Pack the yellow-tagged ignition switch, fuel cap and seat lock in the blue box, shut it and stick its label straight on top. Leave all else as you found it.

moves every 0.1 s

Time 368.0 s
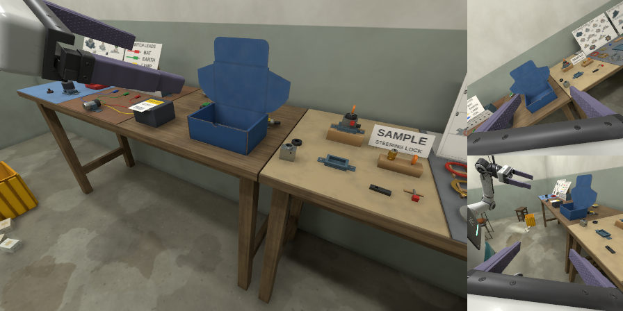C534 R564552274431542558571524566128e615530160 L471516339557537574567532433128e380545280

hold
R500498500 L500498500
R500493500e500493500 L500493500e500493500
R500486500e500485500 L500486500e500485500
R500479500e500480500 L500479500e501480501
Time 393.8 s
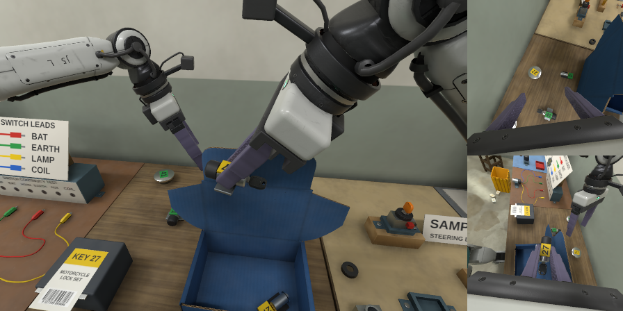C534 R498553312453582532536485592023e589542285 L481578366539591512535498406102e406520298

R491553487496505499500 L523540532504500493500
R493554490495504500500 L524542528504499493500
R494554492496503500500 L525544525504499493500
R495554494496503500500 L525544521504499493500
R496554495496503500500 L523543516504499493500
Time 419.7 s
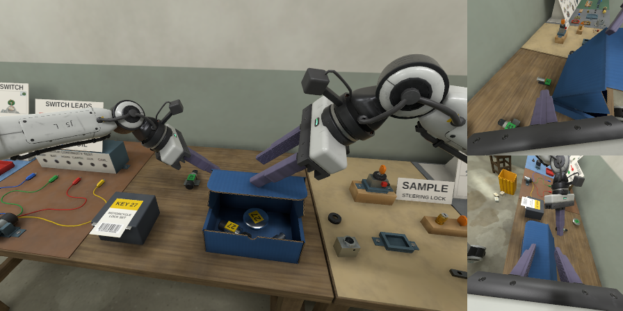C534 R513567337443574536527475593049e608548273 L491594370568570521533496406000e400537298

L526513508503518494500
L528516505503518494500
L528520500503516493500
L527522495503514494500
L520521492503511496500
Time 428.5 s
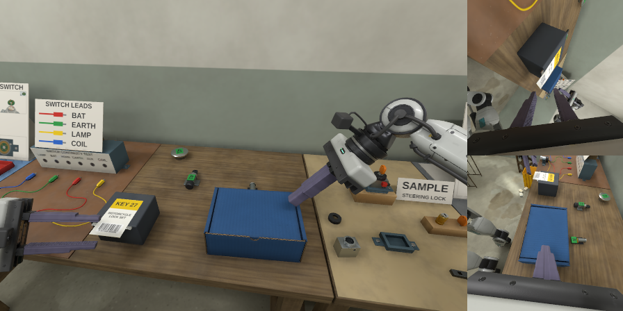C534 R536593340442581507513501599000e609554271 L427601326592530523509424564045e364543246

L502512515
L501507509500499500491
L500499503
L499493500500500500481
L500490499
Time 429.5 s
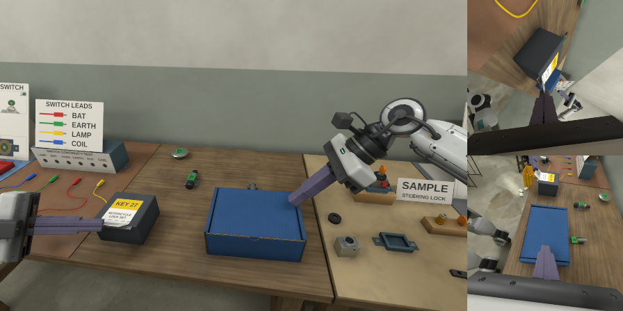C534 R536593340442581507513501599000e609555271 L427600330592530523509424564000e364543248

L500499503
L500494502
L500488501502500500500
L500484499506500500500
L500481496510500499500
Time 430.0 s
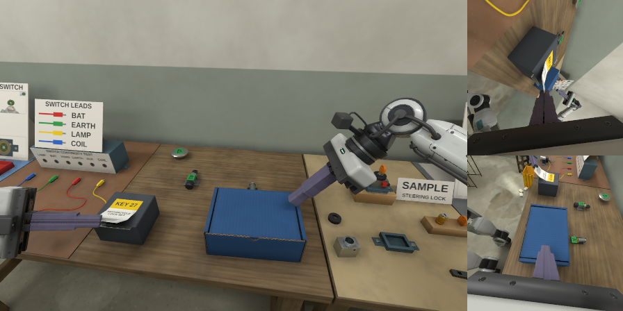C534 R536593340442581507513501599000e609554271 L427596329592530524509422562000e364542246

L499480495514500498500
L499482494517500497500
Re500499500 L499485493517500497500e498500485
L499487494515500498500
L500491496510500498500
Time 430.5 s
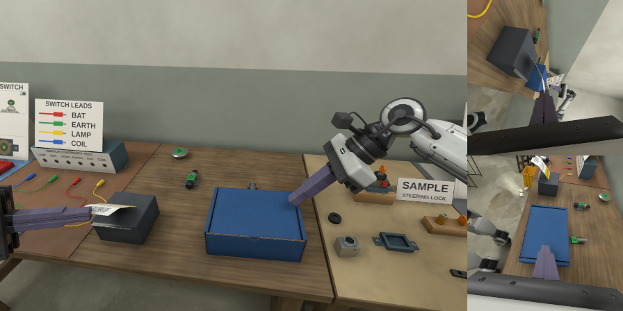C534 R536593340442581507513501599000e609554271 L427586327593518531505407536000e363541238

L500497498505500499500
hold
hold
L508501502500501499500
L518502504500502499500
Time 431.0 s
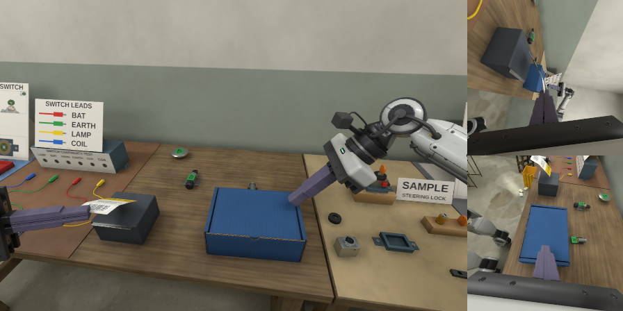C534 R536593340442581507513501599000e609554271 L428586326594515532504405532000e363541238

L532503508501503499500
L543502511502504499500
L550501512501504499500
L553501512501504498500
L554500511501504498500
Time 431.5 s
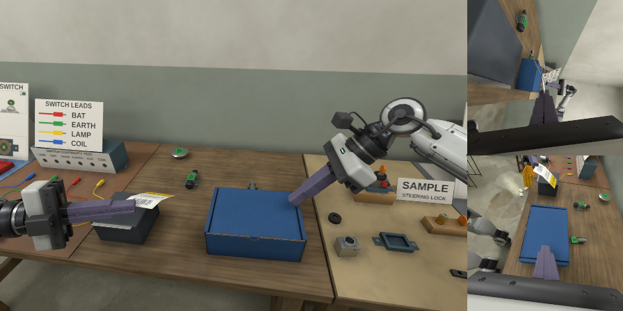C534 R536593340442581507513501599000e609554271 L452587332596511525504405530000e365544252

L554499511501503499500
L554498509501501500500
L554498508501500501500e513504529
L554498506502498501500
L554498504502497501500
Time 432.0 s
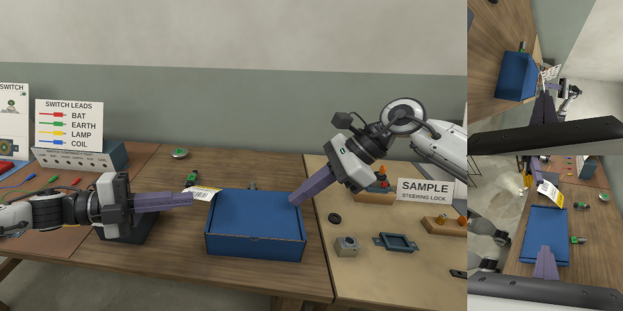C534 R536593340442581507513501599000e609554271 L482586336597511523504404527000e372548268

L553499501502495501500
L553499498502493501500
L549501494501492501500
L542504493500493501500
L529508495499495501500
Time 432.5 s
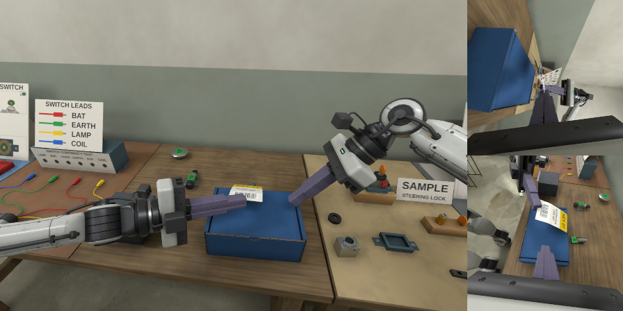C534 R536593340442581507513501599000e609554271 L507586335594511532503403526000e381561278

L516511497499496500500
L506513497498498500500
L501515497497499500500
L500516498497500500500
L500516497498500500500
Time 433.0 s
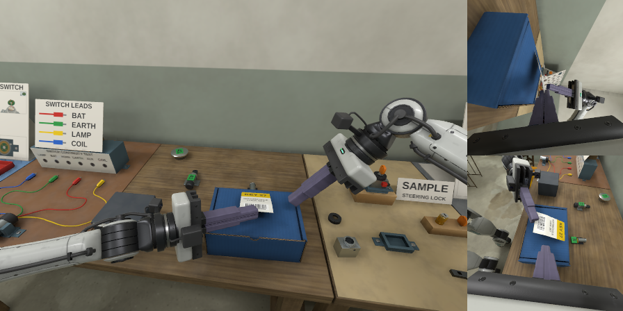C534 R536593340442581507513501599000e609554271 L514594333592514536503405530000e385570277

L500514496499500500500
L499512496
L499508497
L500505498499500500512
hold
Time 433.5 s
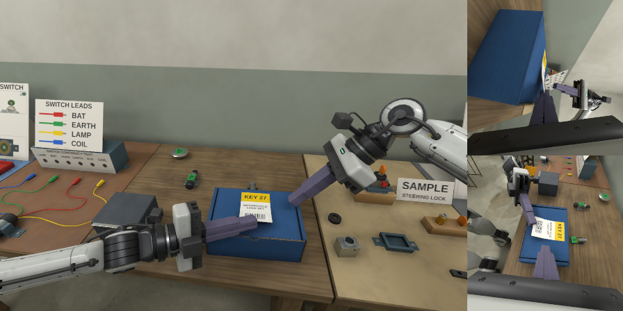C534 R536593340442581507513501599000e609554271 L514599331592514535502405531000e385574275

hold
hold
hold
hold
hold
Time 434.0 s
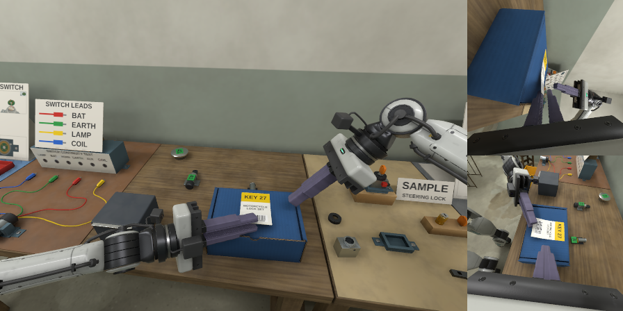C534 R536593340442581507513501599000e609554271 L514600331593514535502405532012e385574275

R493502504 L496498495
R484503509 L491495490
R475505514500499500500 L484491485500501500500
R469506517501499500500 L479488484500502500513
R468507517501499500500 L474482493499504499500
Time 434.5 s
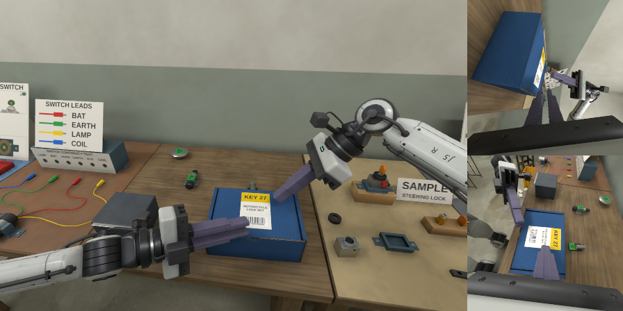C534 R526595346442581506512501599000e601555277 L507596325593514534503405531012e379568270

R470506516501499500500 L470476504497506498539e483455498
R474510514501499500500 L466474513495508498500e487457498
R479516511 L462474518493510499540e491463498
R488518507 L458475518491511501522e494472497
R496516503 L456478515490512504500e497477499
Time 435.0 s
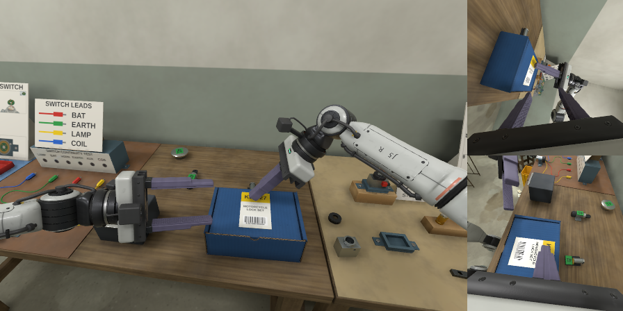C534 R513602352442581506510501599000e589556283 L488582331597515518507409540070e372548268

R500510501 L462483509491510506500
L471487506493506507500
R500505500 L483493504496503505500
R500499500
R500492493
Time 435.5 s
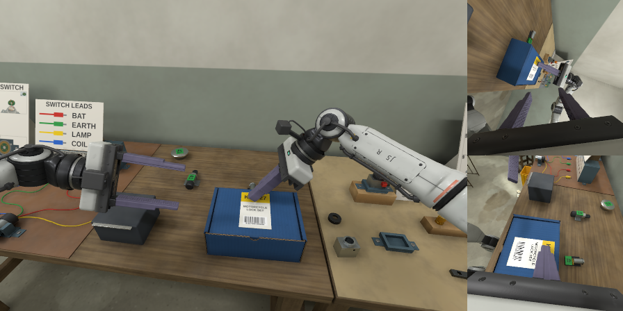C534 R513602353442581506511500599000e589556283 L474576334597525506519415549070e371542267

R499486484
R498492479
R498506479
R499515485
R500515494 L500500500
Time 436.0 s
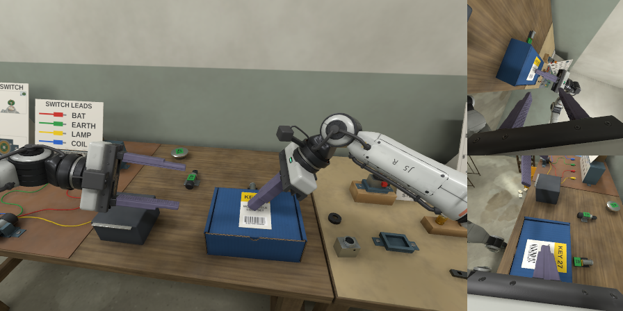C534 R512602344442581507511500599000e596558279 L474576334597525506519415548070e371542267

R500510499
hold
R500504500
R500498499
R499491493
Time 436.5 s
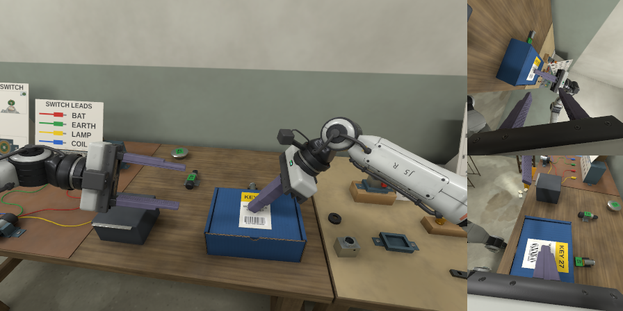C534 R512602343442581506511500599000e596558279 L474576334597525506519415548070e372542267

R498485484
R498492480
R498506479
R499515485
R500515494
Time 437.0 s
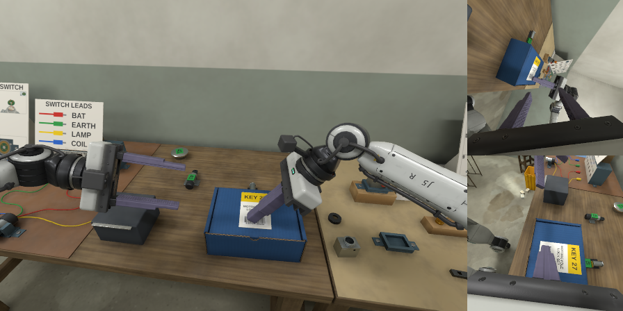C534 R511602334442581507511500599000e601559276 L474576334597525506519415548070e371542267

R500511499
hold
R500503500
R500496500499499499512
R507485501
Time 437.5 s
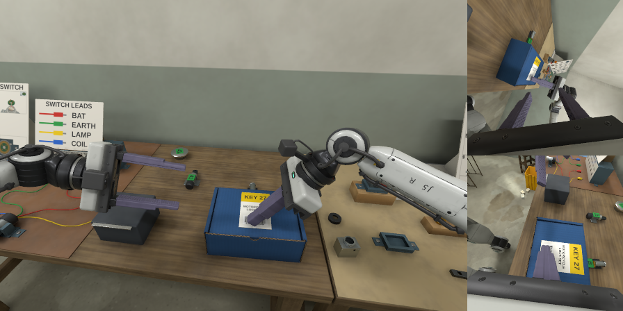C534 R511602334442581506510500599000e601560275 L474576334597525506519415548070e371542267

R517473503500500500536
R529469505
R539470507500500500540
R545470507500500500525
R546470507500500500523
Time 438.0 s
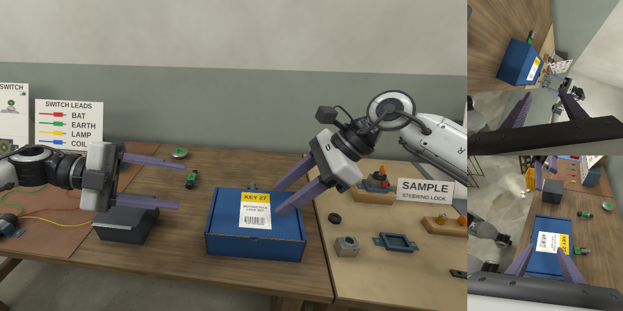C534 R528587336442581506511500599061e608552272 L474576334597525506519415548070e371542267

R542472506
R538475506
R525483504
R510494502
R501499501500500500500
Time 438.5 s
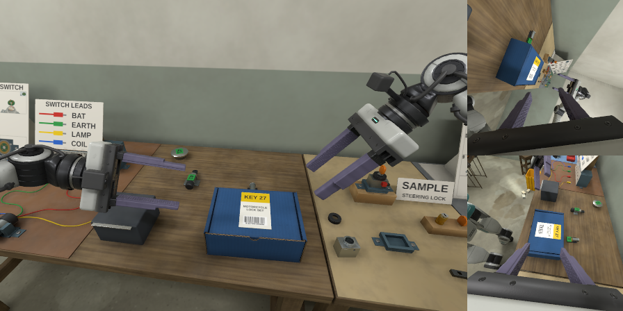C534 R545576339442581506510500599080e612547270 L474576334597525506519415548070e371542267

hold
hold
hold
hold
hold
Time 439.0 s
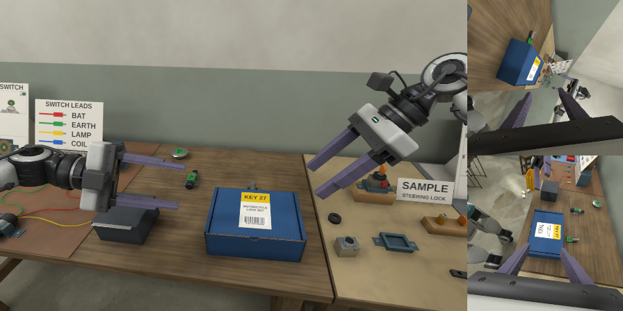C534 R545576339442581506510500599080e612547270 L474576334597525506519415548070e371542267

hold
hold
hold
hold
hold
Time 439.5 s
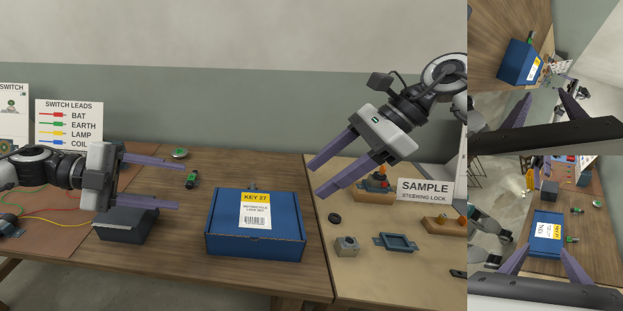C534 R545576339442581506510500599080e612547270 L474576334597525506519415548070e371542267

done
